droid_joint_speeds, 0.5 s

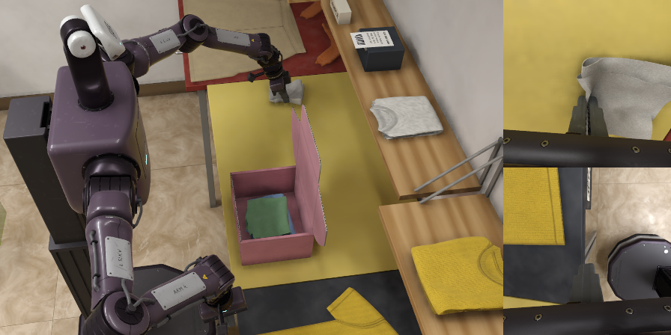R joints -10 97 -28 132 -47 -24 27, 300 -336 67, 17 0 -99, -98 -10 -17, 0. L joints 76 48 -121 37 -33 27 90, 611 541 17, 34 -5 -94, 17 99 0, 3. Torso joints 775. Base. Camera 272 -982 1397, 9 65 -75, 99 -14 -1

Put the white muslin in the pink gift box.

[0.00, 0.02, -0.01, 0.00, 0.02, 0.00, 0.00, 1.00, 0.10, 0.07, -0.01, 0.09, -0.08, -0.02, -0.04, 1.00, 0.000, 0.000, 0.000, 0.000]
